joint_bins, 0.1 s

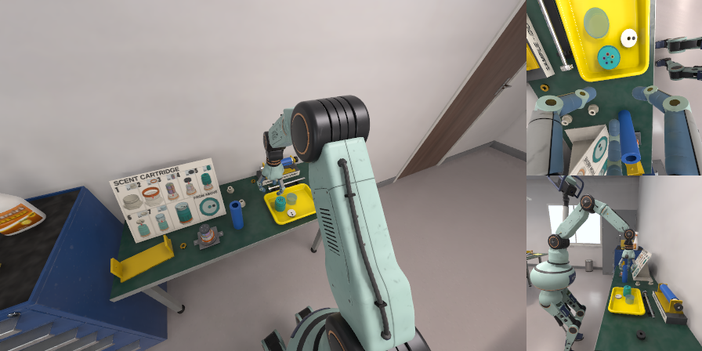R joints 14 32 90 3 50 -150, 513 -132 182, -1 0 -100, -70 72 1, 61, tips 0 -38 146, 33 19 146, -34 19 146. Torso joints 271. Base. Camera 45 170 776, 64 -35 -68, -48 -88 0

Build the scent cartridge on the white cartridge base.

134 135 126 131 123 116 109 128 128 128 128 128 128 128 128 128 128 128 128 128
